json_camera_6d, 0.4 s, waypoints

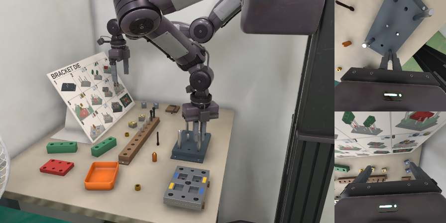R -207 -163 1254, 1 92 39, 27 -38 88, 110. L 108 87 952, 0 91 40, 97 -10 22, 11. Camera 531, -1 -92 -39
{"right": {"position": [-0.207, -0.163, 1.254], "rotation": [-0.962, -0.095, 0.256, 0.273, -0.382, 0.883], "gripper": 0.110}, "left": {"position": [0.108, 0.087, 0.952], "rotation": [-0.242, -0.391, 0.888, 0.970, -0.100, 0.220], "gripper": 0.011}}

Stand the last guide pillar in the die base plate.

{"right": {"position": [-0.203, -0.161, 1.253], "rotation": [-0.989, -0.044, 0.142, 0.148, -0.390, 0.909], "gripper": 0.110}, "left": {"position": [0.108, 0.088, 0.948], "rotation": [-0.242, -0.383, 0.891, 0.970, -0.099, 0.220], "gripper": 0.000}}
